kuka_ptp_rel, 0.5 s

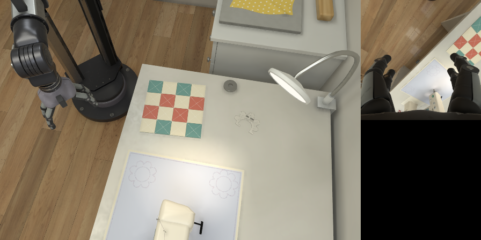R joints 18 91 79 0 -89 -106, 671 -202 267, 1 1 -100, 3 100 1, 124, tips 18 -70 147, 18 70 147, -18 70 147, -18 -70 147. Torso joints 943. Camera 1199 -146 1060, -36 23 -91, 56 83 -1

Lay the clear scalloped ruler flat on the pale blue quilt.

PTP_REL {A1 -3.72, A2 -9.7, A3 -9.4, A4 3.94, A5 5.52, A6 19.98}
GRIP(88.0)
SET_thumb({thumb_x 0.0, thumb_y 10.2, thumb_z 0.0})
SET_index({index_x 0.0, index_y -17.8, index_z 0.1})
SET_middle({middle_x 0.0, middle_y -17.8, middle_z 0.1})
SET_ring({ring_x 0.0, ring_y 17.8, ring_z 0.1})
